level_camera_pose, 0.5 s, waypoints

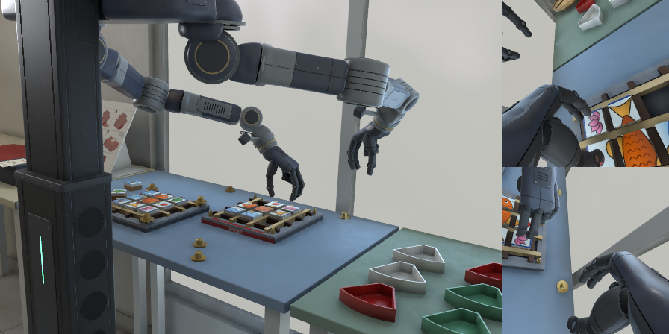R 315 318 1382, 0 100 0, -40 0 91, 50, tips 15 14 125, 24 78 125, 7 79 126, -10 40 66, -21 39 60. L 102 415 1434, 0 100 2, -91 -1 42, 50, tips 15 -14 124, 24 -78 125, 6 -79 126, -10 -41 59, -22 -41 53. Base. Camera 491, 1 23 97, 100 -2 0
R579579595500600500460500591050t500500500i500500500m500500500r500500500l500500500 L526604608500600502409499542050t500500500i500500500m500500500r500500500l500500500 B500500500

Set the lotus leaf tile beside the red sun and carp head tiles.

R578579596500600500460500591050t499500500i500501500 L502603615499600500402500479049m500501499r500501507l501501505
